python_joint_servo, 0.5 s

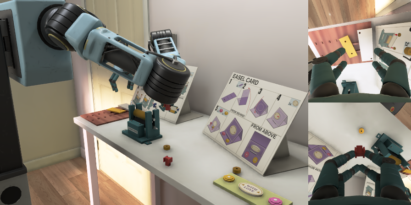R joints 44 50 -50 122 -121 95 118, 440 -170 187, 20 10 -97, -50 87 -2, 15, tips 19 -15 129, 19 16 131, -19 5 126, -19 -5 126. L joints 98 46 -124 73 -75 66 12, 546 341 128, -2 0 -100, 99 -16 -2, 64, tips 19 40 131, 19 -40 131, -19 -40 131, -19 40 131. Torso joints 819. Base. Camera -228 -994 479, 57 78 -27, 80 -60 -3
right.servo_j([0.762, 0.870, -0.868, 2.137, -2.106, 1.651, 2.053])
right.gripper.move(0.015)
right.move_thumb(0.019, -0.015, 0.129)
right.move_index(0.019, 0.016, 0.131)
right.move_middle(-0.019, 0.005, 0.126)
right.move_ring(-0.019, -0.005, 0.126)
left.servo_j([1.714, 0.807, -2.168, 1.271, -1.305, 1.148, 0.216])
left.gripper.move(0.064)
left.move_thumb(0.019, 0.040, 0.131)
left.move_index(0.019, -0.040, 0.131)
left.move_middle(-0.019, -0.040, 0.131)
left.move_ring(-0.019, 0.040, 0.131)
torso.move(0.819)
base.move(0.000, 0.000, 0.000)

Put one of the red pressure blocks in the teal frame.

right.servo_j([0.821, 0.449, -1.027, 1.986, -2.453, 1.823, 2.699])
right.gripper.move(0.000)
right.move_thumb(0.019, 0.011, 0.115)
right.move_index(0.019, -0.026, 0.098)
right.move_middle(-0.019, -0.023, 0.105)
right.move_ring(-0.019, 0.023, 0.105)
left.servo_j([1.563, 0.683, -2.144, 1.028, -1.252, 1.082, 0.267])
left.move_ring(-0.019, 0.041, 0.131)
